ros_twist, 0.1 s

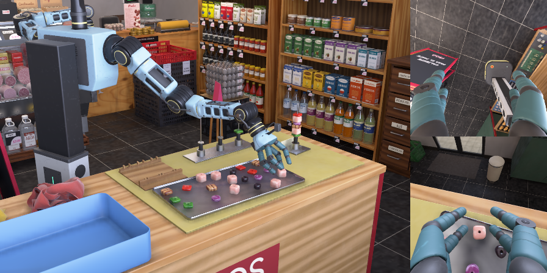R 87 -889 96, -7 -67 -74, -100 10 0, 40, tips 19 -28 131, 19 28 131, -19 27 131, -19 -28 131. L 419 340 303, 0 0 -100, 0 -100 0, 112, tips 19 66 131, 19 -66 131, -19 -66 131, -19 66 131. Base. Camera -1313 -1493 751, 79 51 -34, 55 -84 0

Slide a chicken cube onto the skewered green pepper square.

right_twist: {linear: {x: 0.000, y: 0.000, z: 0.000}, angular: {x: 0.00, y: 0.00, z: 0.00}}
right_gripper: {position: 0.040}
right_thumb: {thumb_x: 0.000, thumb_y: 0.000, thumb_z: 0.000}
right_index: {index_x: 0.000, index_y: 0.000, index_z: 0.000}
right_middle: {middle_x: 0.000, middle_y: 0.000, middle_z: 0.000}
right_ring: {ring_x: 0.000, ring_y: 0.000, ring_z: 0.000}
left_twist: {linear: {x: 0.000, y: 0.000, z: 0.000}, angular: {x: 0.00, y: 0.00, z: 0.00}}
left_gripper: {position: 0.112}
left_thumb: {thumb_x: 0.000, thumb_y: 0.000, thumb_z: 0.000}
left_index: {index_x: 0.000, index_y: 0.000, index_z: 0.000}
left_middle: {middle_x: 0.000, middle_y: 0.000, middle_z: 0.000}
left_ring: {ring_x: 0.000, ring_y: 0.000, ring_z: 0.000}
cmd_vel: {linear: {x: 0.000, y: 0.000}, angular: {z: 0.00}}
